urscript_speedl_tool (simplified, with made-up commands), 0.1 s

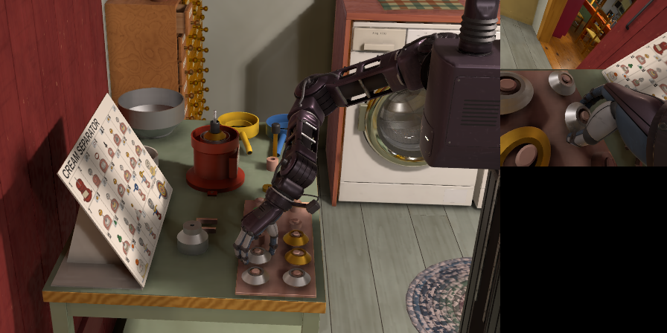R 31 874 1299, -1 100 -1, -89 -1 -46, 53, tips 13 7 105, 20 73 106, 5 73 105, -9 34 53, -18 33 48. Base. Camera 892, 1 45 89, 100 -2 0

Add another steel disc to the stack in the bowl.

speedl(in_tool([-0.030, -0.005, -0.097, 0.00, 0.00, 0.00]), a=5)
rq_move(134)
set_thumb([-0.002, 0.002, -0.009])
set_index([0.000, 0.000, 0.000])
set_middle([0.000, 0.000, 0.000])
set_ring([0.001, -0.001, -0.014])
set_little([-0.006, 0.000, -0.012])
set_base([0.000, 0.000, 0.00])
